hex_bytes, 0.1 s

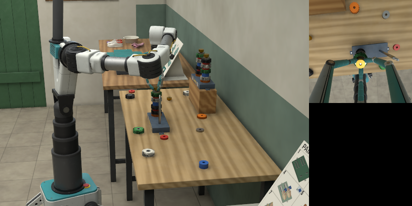R 11 729 2228, 0 100 0, -47 0 -88, 22, tips 0 -17 199, 15 10 199, -14 10 199. Base. Camera 917, 0 34 94, 100 0 0

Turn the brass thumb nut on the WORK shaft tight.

8008008007F6801902F4D8008008007E97F47F480D7F57F3800800800
